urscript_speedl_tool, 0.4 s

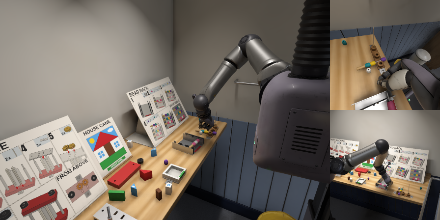R 177 445 891, -36 81 46, 93 33 15, 0, tips 12 33 105, 15 43 105, 5 37 61, -8 34 54. Base. Camera 522, -1 36 93, 100 2 0

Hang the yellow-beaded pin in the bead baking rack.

speedl(in_tool([0.019, -0.008, 0.011, -0.35, -0.12, 0.60]), a=5)
rq_move(201)
set_thumb([-0.002, -0.032, 0.001])
set_index([-0.004, 0.036, 0.002])
set_middle([0.000, -0.001, 0.006])
set_ring([0.000, 0.000, 0.002])
set_base([0.000, 0.000, 0.000])
